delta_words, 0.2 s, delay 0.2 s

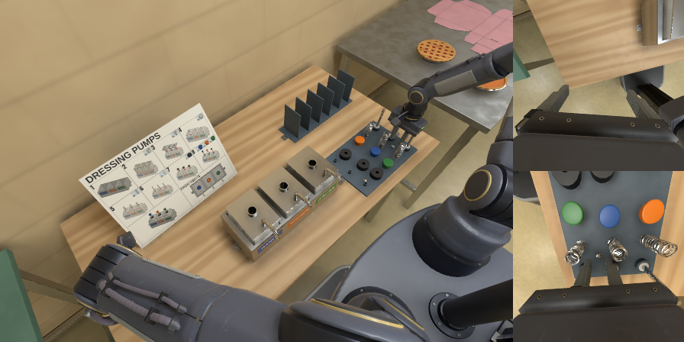R 487 850 692, 0 100 0, -64 0 77, 26. L -206 602 90, 0 100 0, 94 0 34, 110. Base. Camera 906, -4 83 55, 100 5 0

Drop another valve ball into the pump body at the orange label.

R down 28 near 2 L right 0 B500500500
